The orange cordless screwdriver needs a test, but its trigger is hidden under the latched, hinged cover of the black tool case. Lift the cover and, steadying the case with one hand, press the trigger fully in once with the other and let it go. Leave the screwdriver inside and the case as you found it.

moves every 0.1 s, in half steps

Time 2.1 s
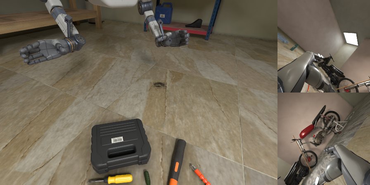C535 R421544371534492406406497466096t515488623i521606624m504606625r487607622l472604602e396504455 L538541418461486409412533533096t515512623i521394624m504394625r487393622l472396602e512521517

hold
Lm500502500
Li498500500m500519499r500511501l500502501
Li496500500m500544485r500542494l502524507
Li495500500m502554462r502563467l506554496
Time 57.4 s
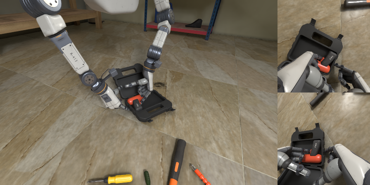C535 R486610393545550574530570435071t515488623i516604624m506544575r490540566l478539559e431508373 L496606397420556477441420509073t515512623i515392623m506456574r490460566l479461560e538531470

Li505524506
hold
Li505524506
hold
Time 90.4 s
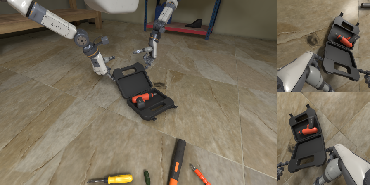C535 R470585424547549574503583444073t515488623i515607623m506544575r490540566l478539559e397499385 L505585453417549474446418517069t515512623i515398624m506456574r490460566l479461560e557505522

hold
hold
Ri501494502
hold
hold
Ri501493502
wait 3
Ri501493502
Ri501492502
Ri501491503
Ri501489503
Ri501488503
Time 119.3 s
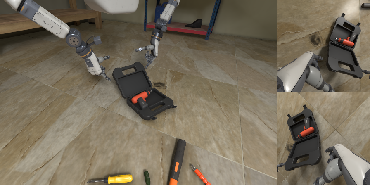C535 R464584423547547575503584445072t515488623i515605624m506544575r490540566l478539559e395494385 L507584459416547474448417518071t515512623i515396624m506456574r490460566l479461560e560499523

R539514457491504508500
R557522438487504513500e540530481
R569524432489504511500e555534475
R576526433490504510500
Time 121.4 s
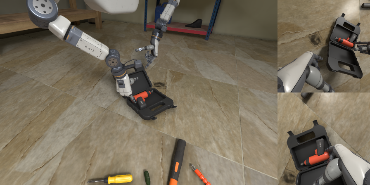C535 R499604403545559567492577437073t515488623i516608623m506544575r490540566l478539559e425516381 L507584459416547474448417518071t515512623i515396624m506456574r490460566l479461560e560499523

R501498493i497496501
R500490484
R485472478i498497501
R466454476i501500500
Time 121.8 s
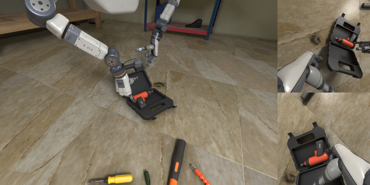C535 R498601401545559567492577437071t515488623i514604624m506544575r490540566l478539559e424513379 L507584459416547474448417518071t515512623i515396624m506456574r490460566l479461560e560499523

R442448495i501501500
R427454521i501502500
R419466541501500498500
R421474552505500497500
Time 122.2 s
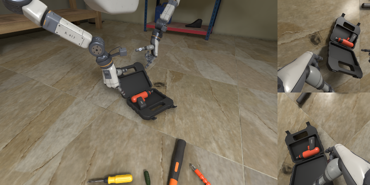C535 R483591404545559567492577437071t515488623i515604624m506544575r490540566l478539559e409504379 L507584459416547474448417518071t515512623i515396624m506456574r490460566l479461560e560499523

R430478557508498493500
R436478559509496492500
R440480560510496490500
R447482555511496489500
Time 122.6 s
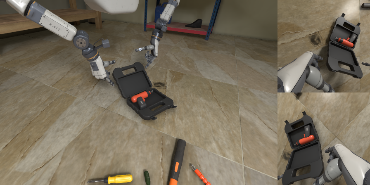C535 R471587415546554571497580441071t515488623i515604624m506544575r490540566l478539559e398497384 L507584459416547474448417518071t515512623i515396624m506456574r490460566l479461560e560499523

R460486545507496491500
R475492529505498494500
R486496514
hold
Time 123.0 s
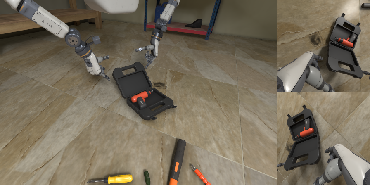C535 R463584423548547574503583445071t515488623i515604624m506544575r490540566l478539559e394493386 L507584459416547474448417518071t515512623i515396624m506456574r490460566l479461560e560499523

hold
hold
R511498506e508504493 L492498491
R520496510e511512496 L484496482
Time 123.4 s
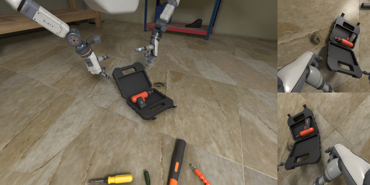C535 R464584424548547574503583445071t515488623i515604624m506544575r490540566l478539559e394494385 L506584458416547474448417518071t515512623i515396624m506456574r490460566l479461560e560499523

R526496515 L477496477
R527496514 L480494477
R526486500 L493484474
R530472481 L508472463499500502500
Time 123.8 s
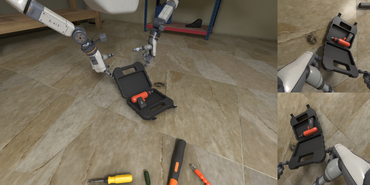C535 R469582425548548574502583445072t515488623i513605623m506544575r490540566l478539559e396497385 L504581453416548475447417517072t515512623i513394623m506456574r490460566l479461560e558503522

R541458461i502501500 L525458449
R552454444i504501500 L538452436i504501501
R559460435 L547458425i505501501
R561470429i505500501 L549468422i505503502
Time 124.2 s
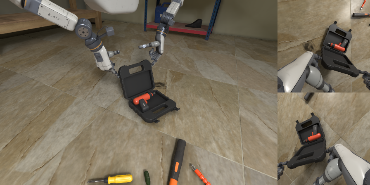C535 R479573412547548574502583445072t515488623i513605624m506544575r490540566l478539559e399493380 L513573440416548475447417517073t515512623i513392622m506456574r490460566l479461560e563503517

R564486428498498496500 L550482420496500499500e517516452
R567500428495500493500i505501500 L552498418494500498500i505504502
R566518430494500495500i505500501 L552516418492500497500i505504502
R561532436494500495500 L544532425492500497500
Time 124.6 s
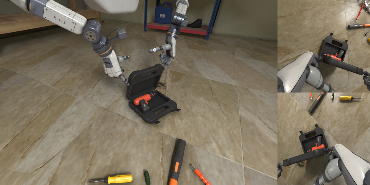C535 R490573398548551572502581441073t515488623i515607623m506544575r490540566l478539559e407495376 L524573425418551473444419519071t515512623i516394624m506456574r490460566l479461560e565507507

R559546442494500495500i504498501e557534486 L537546430495500496500
R552556450494500495500e559536490 L531556438495500496500
R544562461494500495500i502497501 L522564449495500496500
R535564472495500496500 L517564460494500498500i500505502
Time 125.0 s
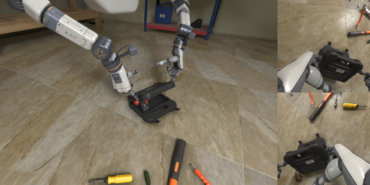C535 R501586384550554567503577436073t515488623i517607623m506544575r490540566l478539559e418503374 L534586411422555471439424521073t515512623i517392623m506456574r490460566l479461560e562515496

R528560481495500496500i501496501 L510560467496500499500
R521552489495500496500 L506552477497500498500i500506502
R517542495i501497501 L501542483497500498500i501507503
R514534498498498496500 L499534489496500499500i501508503
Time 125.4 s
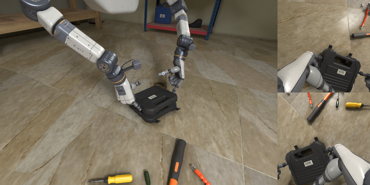C535 R504597381551556566503575434072t515488623i516605624m506544575r490540566l478539559e425509375 L537596407423556469437425521073t515512623i515392623m506456574r490460566l479461560e558520489

R512524501 L496524492
R509520505500500497500i501498501 L495520493497502500500i501508503
R507516508500500497500 L494516495
R504512511 L490512500497500500500i502508503
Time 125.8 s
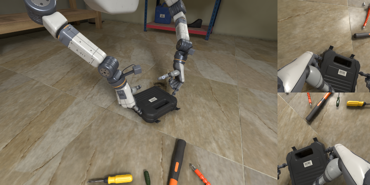C535 R504601380551557564503574432072t515488623i515605624m506544575r490540566l478539559e428512377 L537601406424557469436426522072t515512623i514394623m506456574r490460566l479461560e557521487

R497506520500498497500 L481506511
R491502534 L474502523
R487500539i501497501 L471500528
R489500537504496498500 L473500525
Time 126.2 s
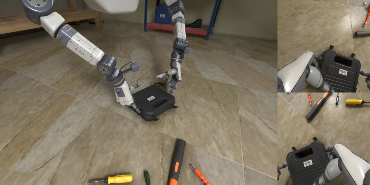C535 R502601384551558563503573431073t515488623i516608623m506544575r490540566l478539559e425512378 L535601410425558468435427522072t515512623i516394624m506456574r490460566l479461560e556521491

R493502528 L480500515
Ri500494502 L486500504498500503500
Ri500494502
Li501507502
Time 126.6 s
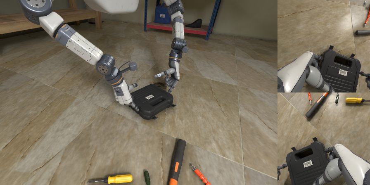C535 R501601385551558564504573431072t515488623i515606624m506544575r490540566l478539559e424512378 L533601413425558467435427521071t515512623i515395624m506456574r490460566l479461560e556521494

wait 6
Ri501497501
hold
Ri501498500 Li502506502
hold
hold
Ri501499500
hold
Ri501500499
hold
Li503507502
Ri501501499
hold
Ri501501499 Li502508503
Li502510503
Ri501502499 Li502511503
Li502512503
Ri501502499 Li502512503
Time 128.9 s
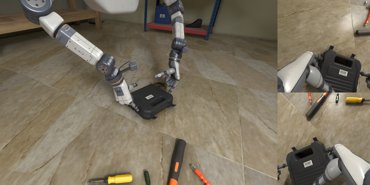C535 R501601386551557564504573432073t515488623i515607623m506544575r490540566l478539559e424512378 L533601413425558467435427521071t515512623i515396624m506456574r490460566l479461560e556521494

Ri501502499 Li502512503
Ri501502499 Li502512503
hold
Ri501502499 Li502512503
L492498494498502503500
hold
L489496494
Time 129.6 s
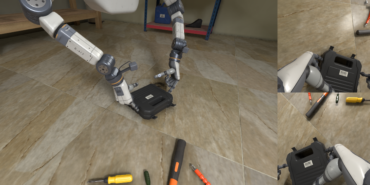C535 R501601386551557564504573432073t515488623i515607623m506544575r490540566l478539559e424512378 L533601413425558468435427521069t515512623i515398625m506456574r490460566l479461560e556521494

L489496494
hold
Li503511503
Ri502502499
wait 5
Ri502503498
Li504510503
hold
hold
R501502506 L504496498
R499502502 L518492504496504502500i503510502
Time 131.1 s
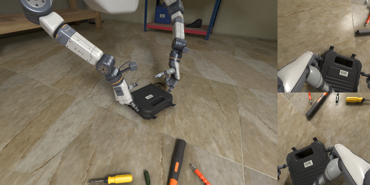C535 R501601386551557564504573432073t515488623i515608623m506544575r490540566l478539559e424512378 L534601413425558468435427520069t515512623i515398625m506456574r490460566l479461560e556521494

R495500493i501502499e503492492 L525480504494508495500i503508502e521480509
R491498485e500488490 L523470500490512487500i501503500
R489490476500500500500e496484489 L512474497488516480500i498492498
R491484470i499500500 L499482492486520476500i497488497
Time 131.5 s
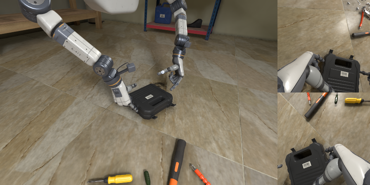C535 R499601384551556565505574433073t515488623i516606623m506544575r490540566l478539559e423510377 L538597414427561470432432529065t515512623i518407627m506456574r490460566l479461560e559518496

R507488465497498500500i499500500 L491488488484522475500i497490497
R524498460496494499500i499500500 L489490489483522474500i499495498
R534502460496494499500 L487494490483520474500
R535506459494494501500 L486498492483522474500
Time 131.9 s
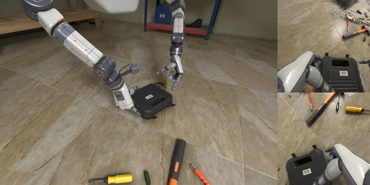C535 R503599375549558565507572431072t515488623i515606624m506544575r490540566l478539559e428510375 L537595411436572473427454550069t515512623i515399625m506456574r490460566l479461560e558519498

R534506460494496501500 L485504493484522475500
R535506462494496501500 L482508494484520475500
R539508467494496501500 L479512494485520473500
R543512478494494501500 L478516495484522472500
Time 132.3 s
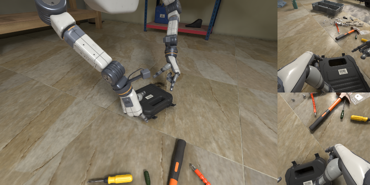C535 R511601367546560565509570429072t515488623i515606624m506544575r490540566l478539559e437512376 L533596410447580473429475566069t515512623i516399625m506456574r490460566l479461560e553522500

R547514496494496501500 L478516498483522474500
R545514510496496502500 L478518498484520475500
R540516517 L484528498488516480500
R534516519497498500500 L488540499491512485500
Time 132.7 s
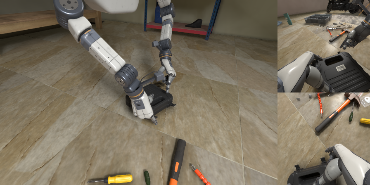C535 R520604368544562565511568428072t515488623i515606624m506544575r490540566l478539559e448515379 L529601409458586470437496578069t515512623i516399625m506456574r490460566l479461560e545526501

R520518516 L493538499495506491500
R510520513 L497530500
R504516508 L502524501
R502510504 L500522503
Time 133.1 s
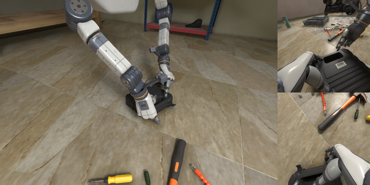C535 R523607371543563565512567427072t515488623i515606624m506544575r490540566l478539559e453517382 L529606408460586469439500579071t516514622i516399625m506456574r490460566l479461560e540529499

L498522506i499493498
Lt497496501i498492497
Lt497495502i498492497
Lt495493502i497496498
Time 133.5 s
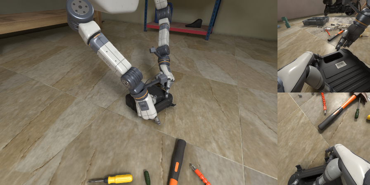C535 R523608371544563565512567427072t515488623i515606624m506544575r490540566l478539559e453518383 L529607408460586469440501580077t519517622i517393623m506456574r490460566l479461560e540529499

Lt494492502
R497504508 Lt493492502i496499499
R495506516 Lt492492502
R492504519 Lt492491503i496501500
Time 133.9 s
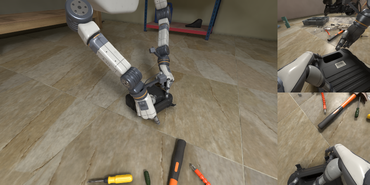C535 R523609373544563565512567427072t515488623i515606624m506544575r490540566l478539559e452518383 L528607408460586469439501580076t518515622i516391623m506456574r490460566l479461560e540529499

R492502517 Li496502500
R490498513e486492486 Lt492490502
R490492513 Lt491489503i496503501
R492486514 Lt491487503
